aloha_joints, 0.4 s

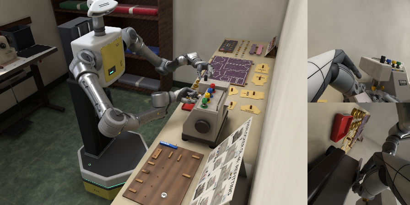R joints 56 46 -84 109 -44 -38 30, 656 3 119, 99 8 -13, -8 100 5, 1, tips 17 38 134, 17 63 135, 7 48 68, -11 47 60. L joints 23 35 -18 123 47 -39 53, 646 109 193, 21 -87 -45, -89 1 -45, 7, tips 16 -34 135, 17 -67 135, 7 -47 80, -11 -44 71. Torso joints 607. Base. Camera 950 -1158 894, -37 75 -55, 91 42 -4
[0.397, 0.612, -0.312, 2.140, 0.824, -0.678, 0.925, 0.07, 0.016, -0.034, 0.135, 0.017, -0.067, 0.135, 0.007, -0.047, 0.080, -0.011, -0.044, 0.071, 0.985, 0.803, -1.459, 1.899, -0.768, -0.661, 0.525, 0.01, 0.017, 0.038, 0.134, 0.017, 0.063, 0.135, 0.007, 0.048, 0.068, -0.011, 0.047, 0.060, 0.607, 0.000, 0.000, 0.000]

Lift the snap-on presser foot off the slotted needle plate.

[0.397, 0.612, -0.312, 2.139, 0.824, -0.678, 0.925, 0.07, 0.016, -0.034, 0.135, 0.016, -0.068, 0.135, 0.006, -0.047, 0.081, -0.011, -0.044, 0.071, 1.102, 0.874, -1.507, 2.134, -0.579, -0.820, 0.406, 0.00, 0.017, 0.057, 0.127, 0.021, 0.044, 0.127, 0.007, 0.048, 0.067, -0.011, 0.046, 0.060, 0.608, 0.000, 0.000, 0.000]
